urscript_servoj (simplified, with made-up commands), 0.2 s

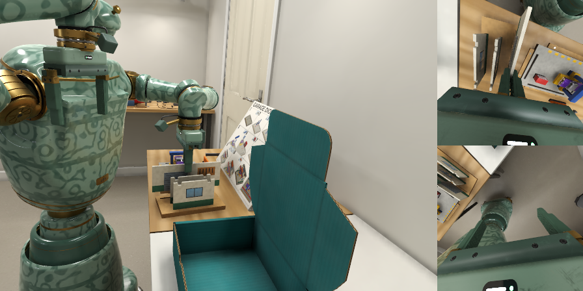R joints 152 65 -99 128 -99 132 -161, 340 -268 296, 0 0 -100, 0 -100 0, 110. L joints 98 13 -82 99 128 -121 -15, 461 -1 105, -1 0 -100, -60 80 1, 4. Torso joints 222. Base. Camera 745 -716 410, -25 92 -29, 96 28 6
right: servoj([2.6519, 1.1320, -1.7245, 2.2427, -1.7360, 2.2962, -2.8101])
right: rq_move(0)
left: servoj([1.7143, 0.2189, -1.4239, 1.7332, 2.2380, -2.1200, -0.2628])
left: rq_move(246)
set_torso([0.222])
set_base([0.000, 0.000, 0.0000])

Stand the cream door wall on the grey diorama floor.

left: servoj([1.8315, 0.2211, -1.3987, 1.7205, 2.3880, -2.1707, -0.3187])
left: rq_move(255)
set_base([0.000, 0.000, 0.0001])
